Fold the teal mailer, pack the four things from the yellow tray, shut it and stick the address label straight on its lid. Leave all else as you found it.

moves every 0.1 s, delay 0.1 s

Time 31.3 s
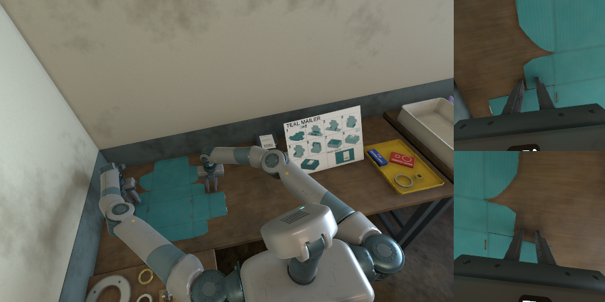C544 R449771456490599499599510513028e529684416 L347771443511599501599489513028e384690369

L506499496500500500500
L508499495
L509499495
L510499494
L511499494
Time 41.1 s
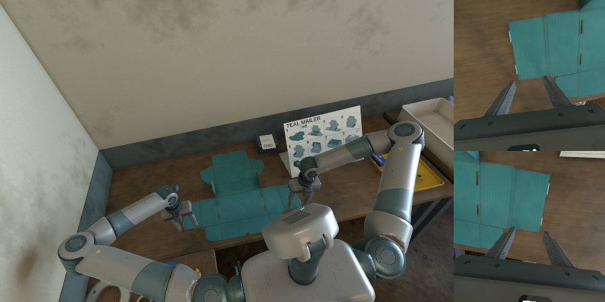C544 R556766421490599499598511516070e640662416 L424766400510599502598489517070e367676333

R497516499 L502515498500501501500
R496515500 L503514498
R495509500500500500500 L505509498
R495504500 L505504498500500500500
R493500501 L507500497
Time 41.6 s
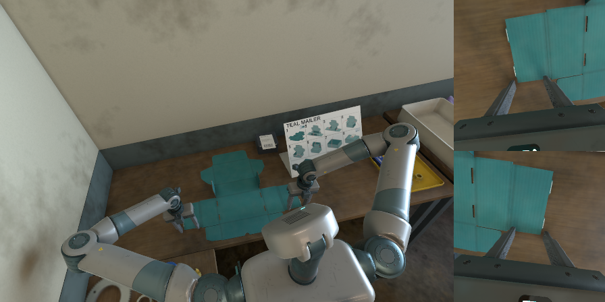C544 R555771421490599499598510516070e638666418 L425771400510600501598490516070e367678336

R492500502 L508499497
R493500501 L507499497
R496499501 L504498498
R497496500 L503496498
R497493500 L503493498
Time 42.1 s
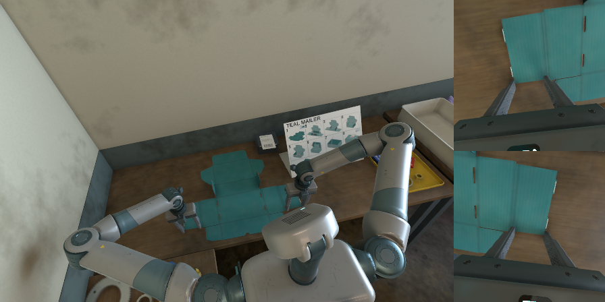C544 R553771421491600499598509516072e635665420 L427771400509600501598491516072e368678338

R497489500 L504488498
R496486500500500500500 L505485498500500500500
R494483501499500494500 L507483497502500506500
R492483501497500487500e463474530 L509483497503500513500
R488482502495500482500 L512482496505501518500e544472535
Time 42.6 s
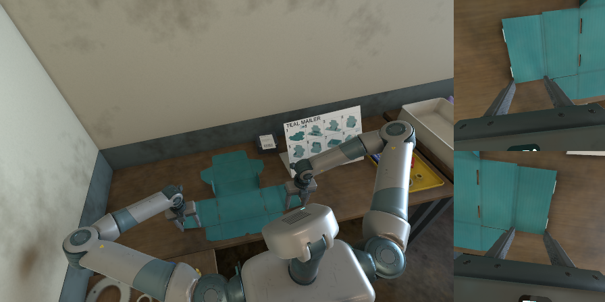C544 R553767421494600499599506516072e633663420 L427767400506600501598494517072e369676339

R486482504494500479500 L515482496505501521500
R482483505494499479500 L518482495506501521500
R479484505495499480500 L522484494506501520500
R475487505496499484500 L525486492505500516500
R472488506498500489500 L529488491503500511500
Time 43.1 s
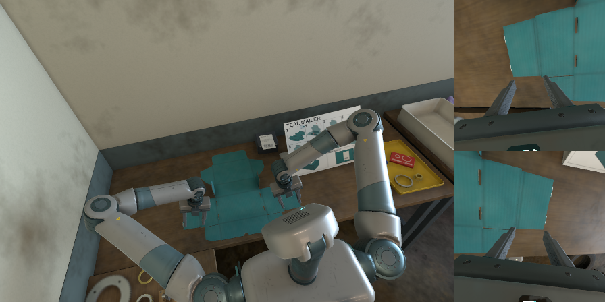C544 R547760420524597503596475516070e603651425 L433760401476597495596524516070e382664362

R469492506500500497500 L531492490501500503500
R468496507501500504500e481500509 L533496490499500496500
R468498508503500512500 L533498490497500488500
R467500508505500518500 L534499490495500482500e487508496
R469502508506500522500 L532502490494500478500e475513492
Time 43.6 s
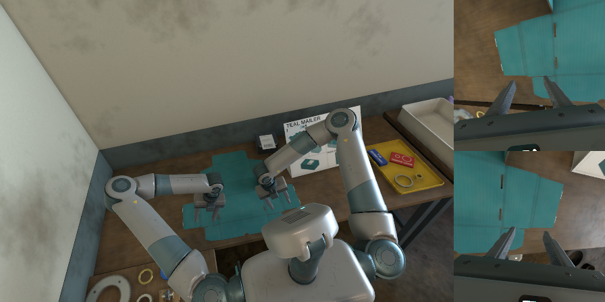C544 R533757418528596504595471515070e587649426 L446757403472596495595529516070e393661375

R470506507507500523500 L531506491494500477500
R473510506506500522500 L528510492495500478500
R476515505506500520500 L525515493495500480500
R481520504504500514500 L519519494497500486500
R486523503502500508500 L514523495498500492500
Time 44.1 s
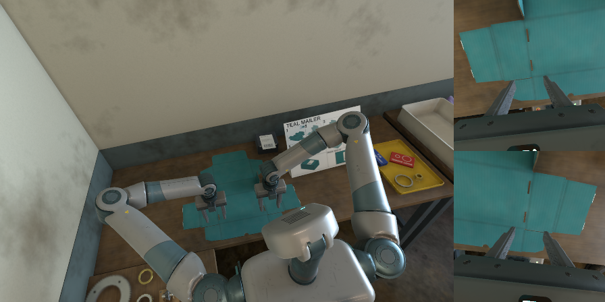C544 R521761416497600500599503516070e599656428 L459760405503600500599497516070e385668368

R491520502 L509520496
R496516500 L506516498
hold
R499501498 L502501498
R496486500e497489499 L504486498
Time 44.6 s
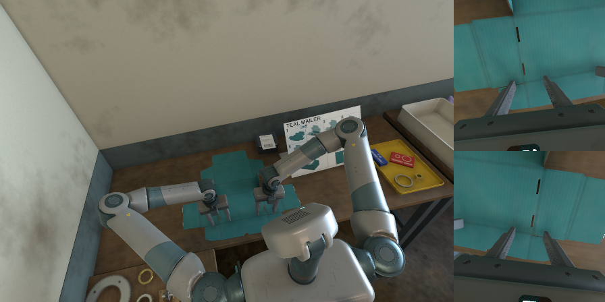C544 R517769415490599498598510516070e599664430 L463769406510599501598489516070e385674369

R494471500500500500493 L506471496500500500493
R495461493 L502461491e500477495
R500462482500500500484 L492461484500500500478
R513477469 L475476480
R525496462500500500488 L461495479500500500488
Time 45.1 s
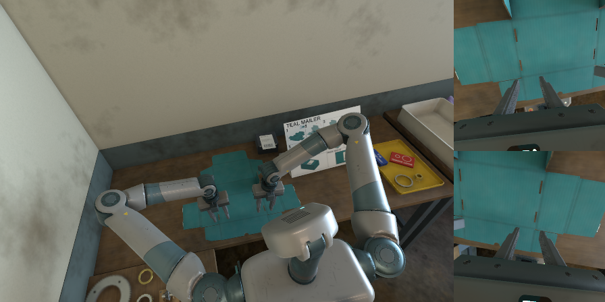C544 R517757412490599498598510516047e601655427 L464757403510599502598489516047e383667364

R536514467e534508479 L453514488
R540525476500500500493e536517480 L454525499500500501493
R538527485e532519482 L461527506
R532523490 L469523507
R520515494 L481514505
